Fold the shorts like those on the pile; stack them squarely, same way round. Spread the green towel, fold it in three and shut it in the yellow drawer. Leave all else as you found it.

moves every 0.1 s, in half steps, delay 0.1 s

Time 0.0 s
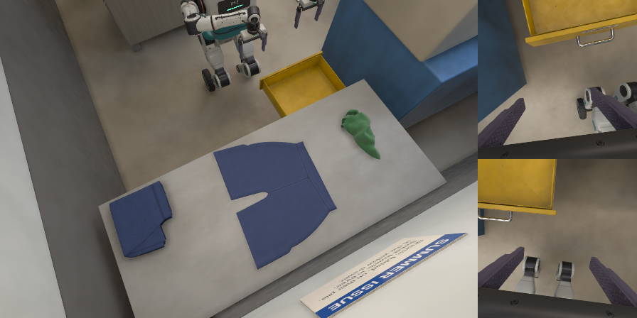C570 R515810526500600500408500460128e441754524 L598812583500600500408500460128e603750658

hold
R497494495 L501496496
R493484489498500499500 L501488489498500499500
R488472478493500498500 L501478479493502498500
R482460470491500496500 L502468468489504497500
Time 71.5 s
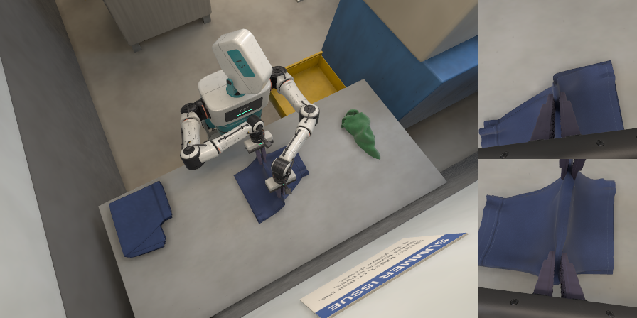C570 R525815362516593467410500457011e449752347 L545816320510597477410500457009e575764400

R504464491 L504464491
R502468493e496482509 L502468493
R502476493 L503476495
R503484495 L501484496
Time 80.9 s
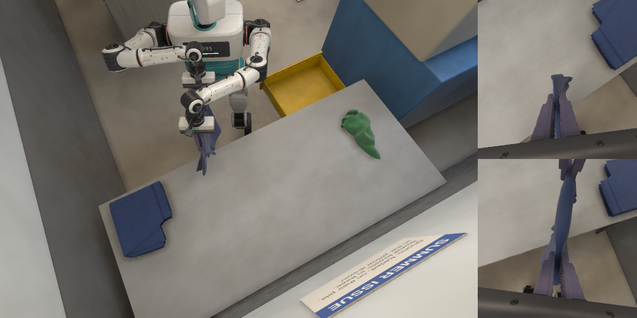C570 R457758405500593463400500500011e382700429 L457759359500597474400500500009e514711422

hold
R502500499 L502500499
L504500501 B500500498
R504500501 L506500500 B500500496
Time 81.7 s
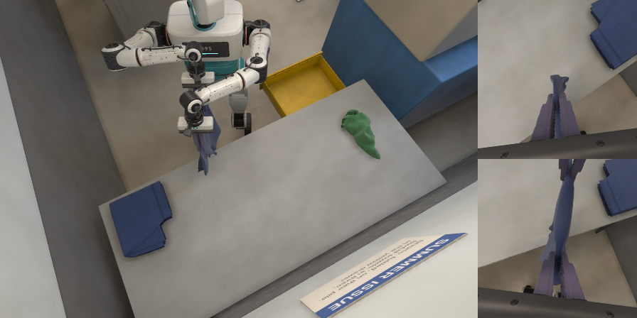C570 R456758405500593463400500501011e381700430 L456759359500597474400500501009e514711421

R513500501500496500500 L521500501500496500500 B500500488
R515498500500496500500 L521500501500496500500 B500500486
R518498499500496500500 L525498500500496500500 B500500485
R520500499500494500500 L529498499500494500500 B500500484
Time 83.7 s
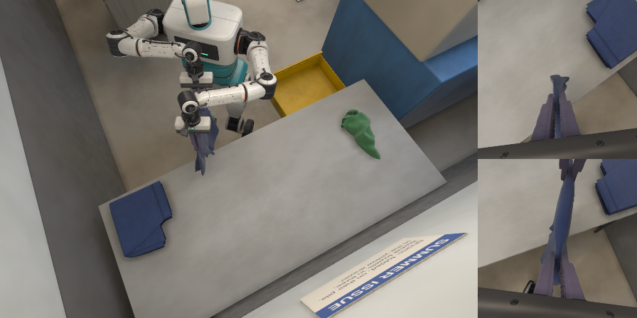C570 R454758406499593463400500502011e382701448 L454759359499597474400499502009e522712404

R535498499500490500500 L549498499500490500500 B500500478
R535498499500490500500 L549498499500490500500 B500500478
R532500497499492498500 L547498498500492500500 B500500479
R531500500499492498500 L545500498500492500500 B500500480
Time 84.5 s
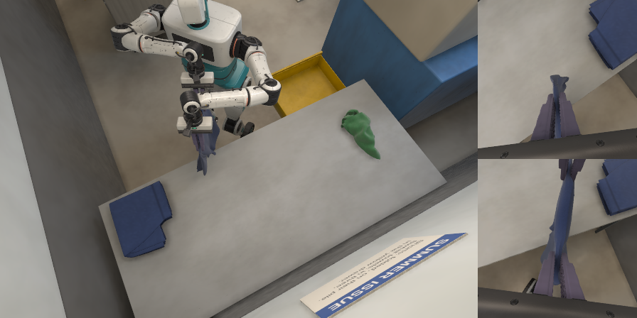C570 R456758405500593463400500501011e385702455 L456759359499597475400499501009e525713398

R525500500500492500500 L535500499500494500500 B500500486
R523498500498494501500 L531498500500496500500 B500500488
R520498499498496501500 L529498499500494500500 B500500490
R516498500500496500500 L527500499e522496506 B500500491
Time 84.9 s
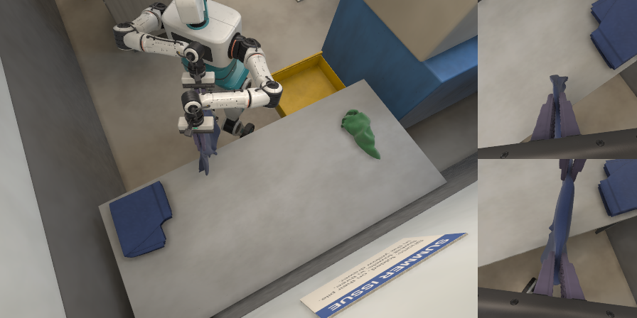C570 R457758405500593463400500500011e386702457 L457759359500597475400500500009e526714396

R515498500500496500500 L523500500500496500500 B500500493
R513500501499496498500 L519500501500496500500 B500500494
R510500499 L515500500 B500500496
R508500500500498500500 L512498499500498500500
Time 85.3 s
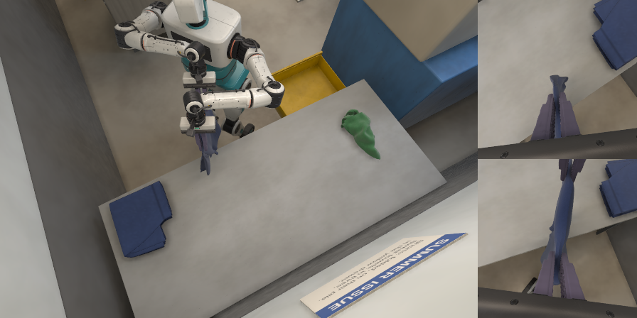C570 R458758405501593463400501499011e388702458 L459759359500597475400500499009e528714396

R508500500 L510498499500498500500
R506498500500498500500 L508498500500498500500
L504500501
L502500501
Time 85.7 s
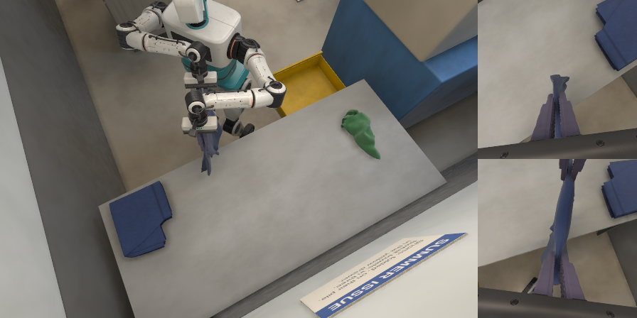C570 R459758405501593463400500497011e389702458 L461759359500597475400500497009e530714396

hold
hold
hold
hold
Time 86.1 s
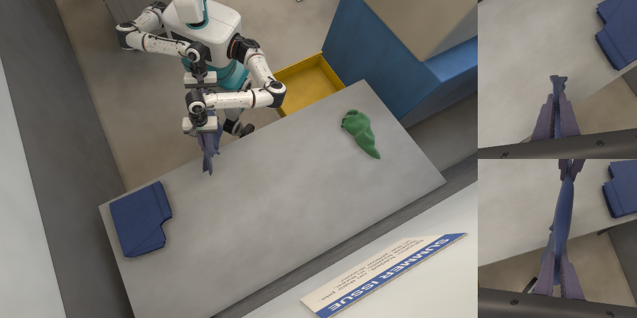C570 R459758405501593463400501497011e388702458 L461759359500597475400500497009e530714396

hold
hold
hold
hold
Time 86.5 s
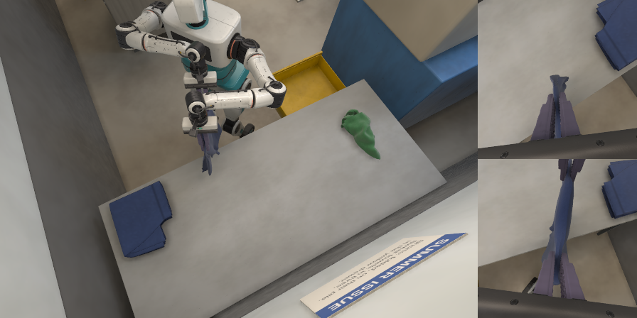C570 R459758405501593463400501497011e388702458 L461759359500597475400500497009e530714396

hold
hold
hold
hold
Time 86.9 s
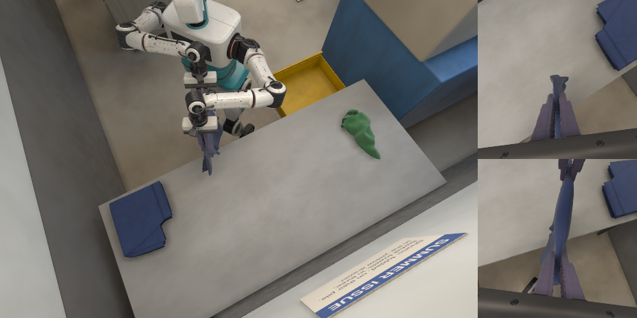C570 R459758405501593463400501497011e388702458 L461759359500597475400500497009e530714396

hold
hold
hold
hold
hold
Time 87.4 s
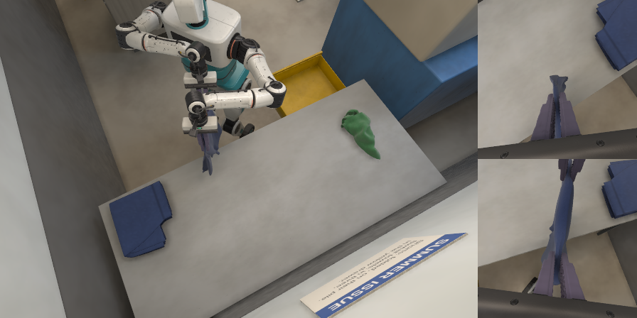C570 R459758405501593463400501497011e388702458 L461759359500597475400500497009e530714396

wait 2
B501500500
B508500500
B519500500
B532500500
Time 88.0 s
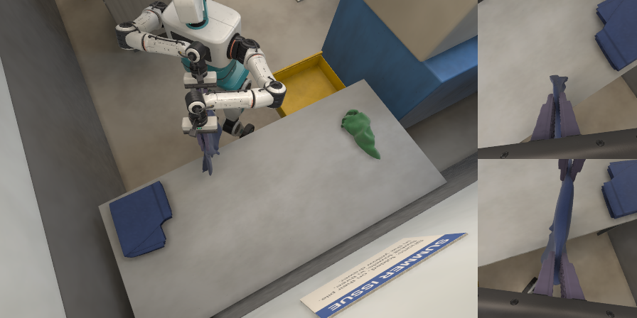C570 R459758405501593462400500497011e388702457 L460758358500597474400500497009e529714395

B542500500
B551500499
B558500499
B562500500
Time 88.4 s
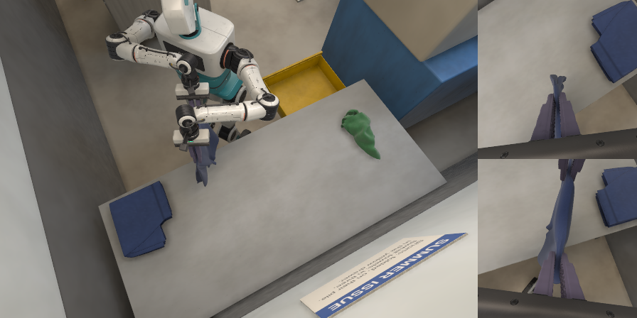C570 R450758389501593463400500498011e379702442 L452759343500597475400500498009e521714380

B564500500
B564500500
B561500500
B556500500
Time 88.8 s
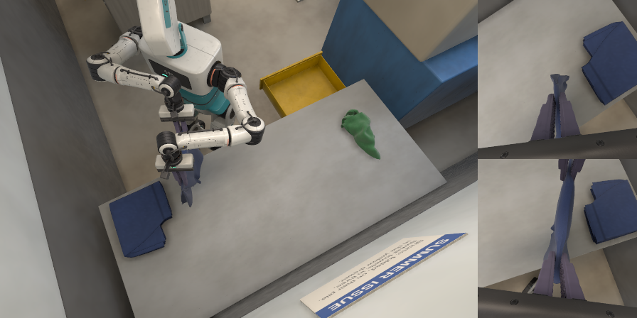C570 R438758368501593463400501498011e366702418 L440759322500597475400500498009e507714356

B549500499
B540500499
B529500500
B518500500
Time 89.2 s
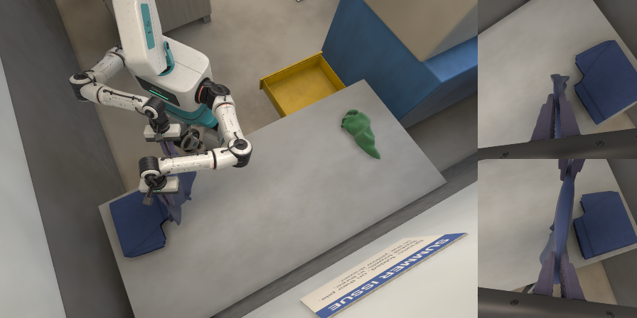C570 R425758345501593463400501498011e355702399 L427759299500597475400500498009e496714336

hold
hold
hold
hold
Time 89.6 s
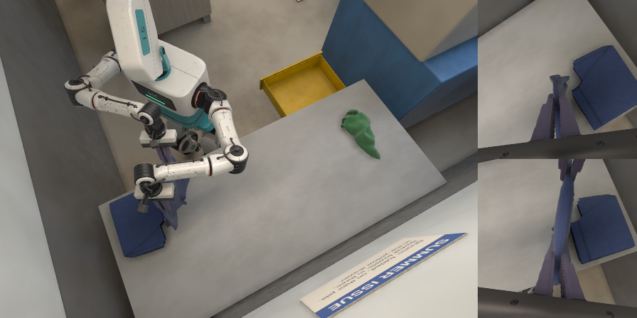C570 R423758342501593463400501498011e353702395 L425759295500597475400500498009e494714332

hold
hold
hold
hold
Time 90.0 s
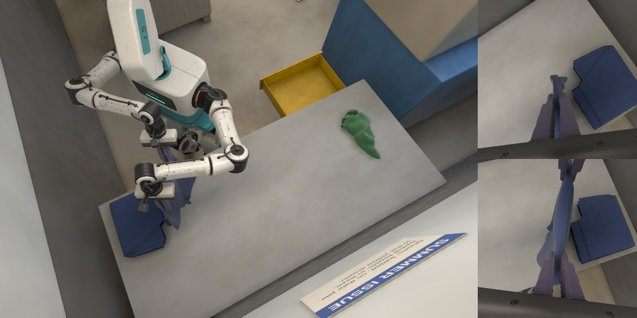C570 R423758342501593463400501498011e353702395 L425759295500597475400500498009e494714332

hold
hold
hold
hold
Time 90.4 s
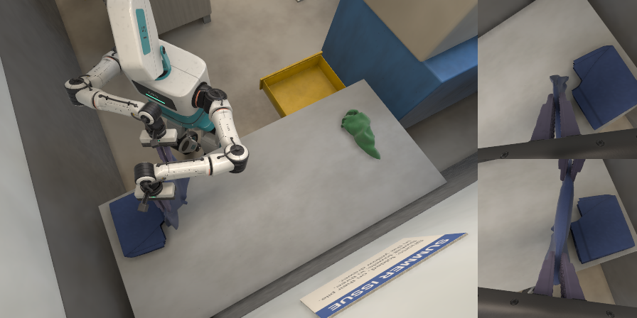C570 R423758342501593463400501498011e353702395 L425759295500597475400500498009e494714332

hold
hold
hold
hold
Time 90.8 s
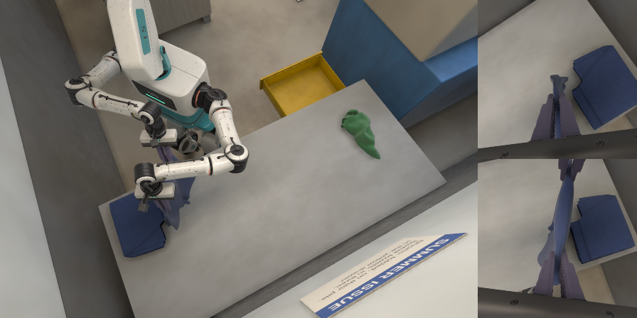C570 R423758342501593463400501498011e353702395 L425759295500597475400500498009e494714332

hold
hold
hold
hold
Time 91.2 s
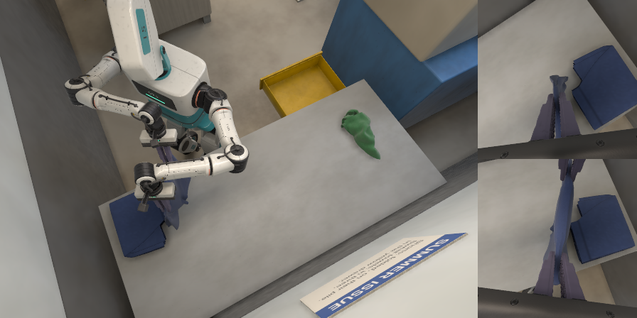C570 R423758342501593463400501498011e353702395 L425759295500597475400500498009e494714332

hold
hold
hold
hold
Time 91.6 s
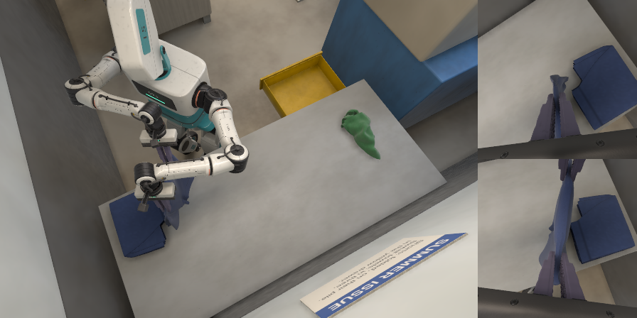C570 R423758342501593463400501498011e353702395 L425759295500597475400500498009e494714332

hold
hold
hold
hold
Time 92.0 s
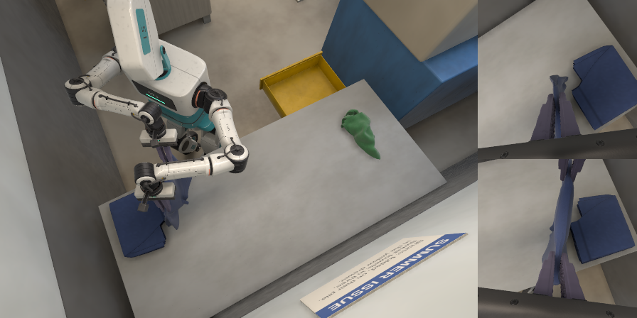C570 R423758342501593463400501498011e353702395 L425759295500597475400500498009e494714332

hold
hold
hold
hold
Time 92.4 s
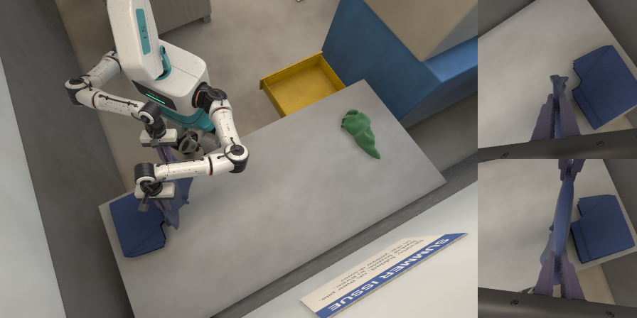C570 R423758342501593463400501498011e353702395 L425759295500597475400500498009e494714332

hold
hold
hold
hold
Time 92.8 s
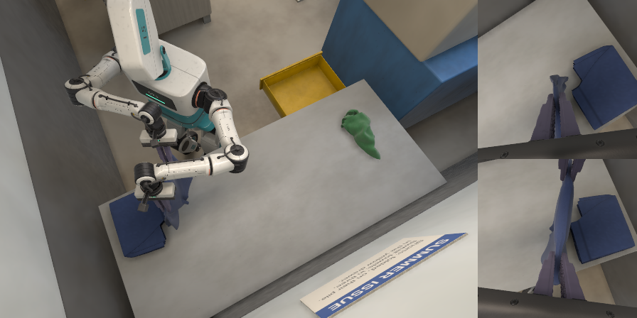C570 R423758342501593463400501498011e353702395 L425759295500597475400500498009e494714332

hold
R498500499500498500500 L502500499500498500500
R493500498500494500500 L502500499500494500500
R488502495500490500500 L504502499500490500500
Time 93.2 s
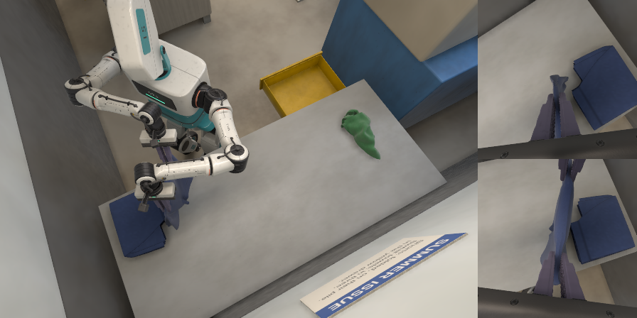C570 R423758342502593463400500497011e352702395 L425759295500597475400500497009e494714332

R484502494500486500500 L504502499500486500500
R481502493500484500500 L506502498500484500500
R479500491500482500500 L507502496500482500500
R479502491500482500500 L507502496498482499500
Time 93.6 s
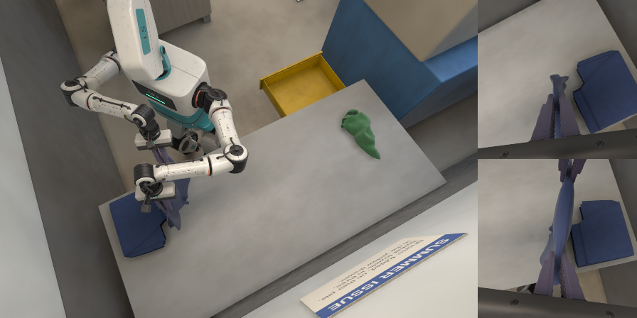C570 R419759340506593463401500486011e348704395 L426759295503597475401500486009e493714332

R477502492500482500500 L506502498498482499500
R477502492500482500500 L506500498500480500500
R479502491500480500500 L508500498500480500500
R479502491500480500500 L508502498500480500500
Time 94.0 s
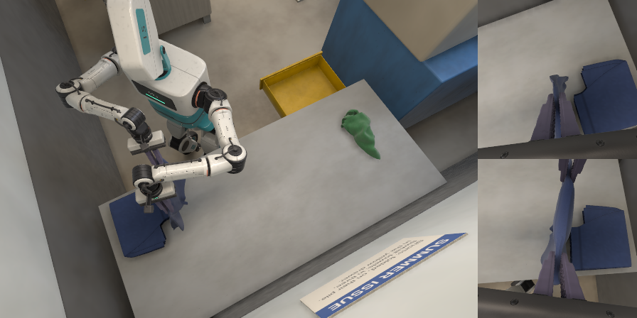C570 R414759338511593464404500472011e341708395 L428760294507597475404500471009e492714332

R479504491500482500500 L505504497500482500500
R477506490500486500500 L498508494499486498500
R474512488500490500500 L492512492499490498500
R470518487499496498500 L481518491501494498500
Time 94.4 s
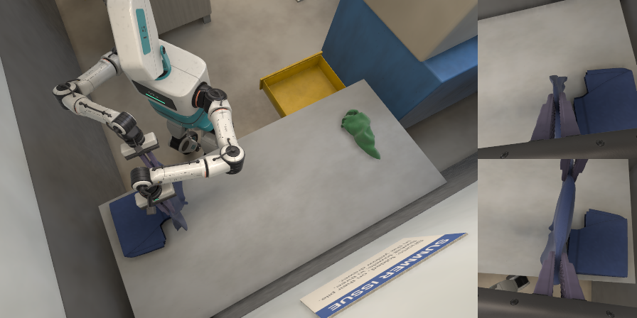C570 R409761336516593466408501460010e336711396 L428761293511597476408501460009e491714331

R470522487501498496500 L474520486501498498500
R470522487 L469522486501500496500
R470522487501500498500 L469522486
R470522487501502498500e479514508 L470522487501500498500
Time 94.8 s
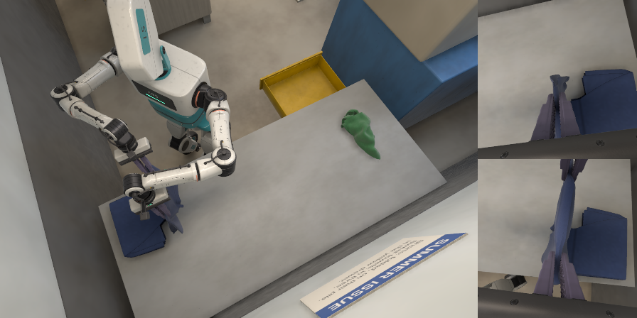C570 R403765333518593467409503458010e330716397 L422766290514597478409504458009e484715330

R469522486501500496500e479514508 L470522487501500498500
R469522486501500496500 L470524487501500496500
R469524486501500498500 L469524486
R472524487501500498500 L469522486499500498500
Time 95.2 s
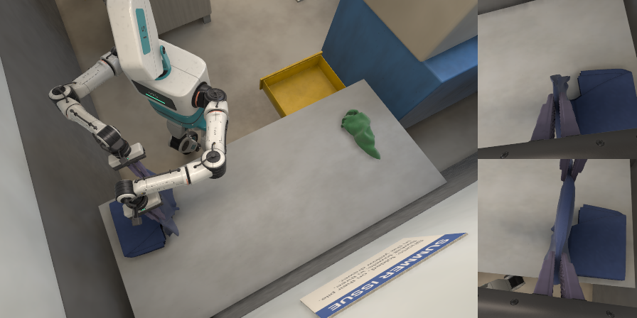C570 R396771330521592468409506459010e326720399 L416771288516596479409507458009e475717328

R472522487501500498500 L472524487499500498500e463504500
R470522487501500498500 L472524487501500498500e459504501
R470524487501500498500 L472522487501500498500
R472522489501500498500 L472520487499500498500
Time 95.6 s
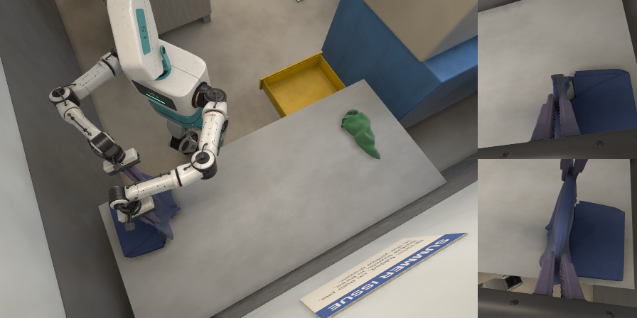C570 R390776327523592469409508458010e322725400 L409777284518596481410509458009e466718328

R477518490501500498500 L477518490499500498500
R483512492 L483514492
R488508495 L488510495499500498500
hold
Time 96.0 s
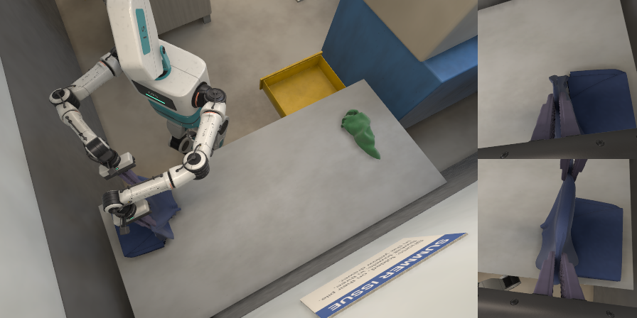C570 R385780325524592470410510458010e320728401 L405780282520596481410510458009e459721328

hold
R500500500
hold
R500500500499500498500
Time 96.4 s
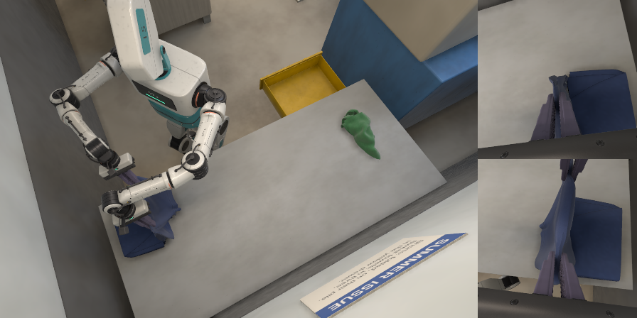C570 R385780324524592470410510458010e320728401 L404781282520596481410510458009e458721329

hold
hold
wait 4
R502498499 L502500499
R504498499 L506500498 B499500497
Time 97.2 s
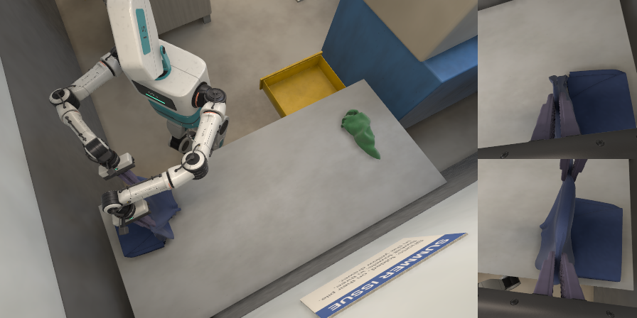C570 R385780324525592470410511458010e320729401 L404781282520596481410510458009e458721329

R506498498 L508500498 B499500494
R508500498500498500500 L510498499500498500500 B500500490
R510500497500496500500 L514498498500496500500 B500500487
R515500494500496500500 L520500497502496499500 B500500484
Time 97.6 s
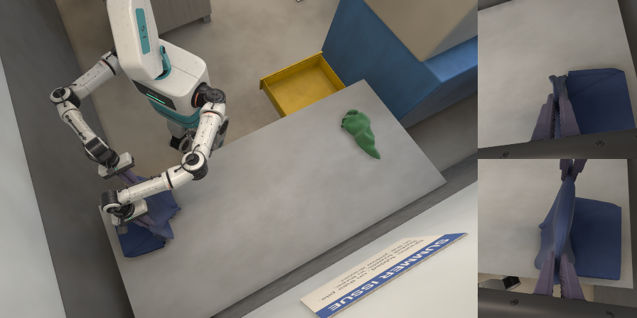C570 R384780325524592470409510460010e320729403 L403780282520596480409510459009e457721328

R521498494500496500500 L526500497500496500500 B500500482
R523498494500494500500 L532500497500494500500 B500500480
R527500491500494500500 L538500494500492500500 B500500479
R530500488500494500500 L542498493502492499500 B500500479
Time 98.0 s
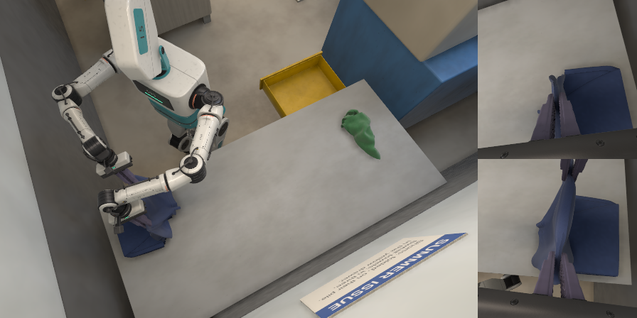C570 R382780326524592469408511461010e321729406 L400781283519596480408510461009e456721325

R532498487500492500500 L544498494499492498500 B500500479
R532498489500492500500 L546500494500492500500e538494496 B500500479
R532500489500492500500 L544500494500492500500 B500500480
R532500489498492501500e521492486 L544500494502492499500 B500500481
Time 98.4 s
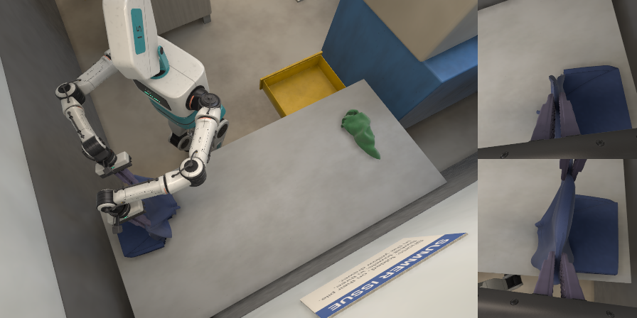C570 R381780326523592470408511462010e324729408 L399781283519596480408510461009e456721322

R530498488498492501500 L542500495502492499500 B500500484
R528498490500492500500 L538498494500492500500 B500500487
R527498491 L534498495500494500500 B500500490
R521500492500496500500 L530500496499496498500 B500500493
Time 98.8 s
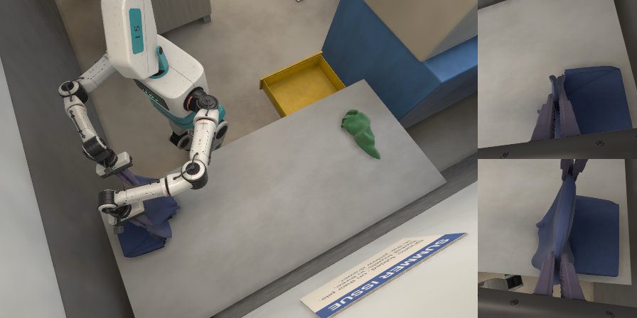C570 R382780326524592470409510461010e327728410 L400781283519596481409510461009e458721320

R515498494498496501500 L524500496499496498500
R512500497 L516500498500496500500
R513500501500498500500 L515500502 B502500500
R514500505 L514498505 B504500500
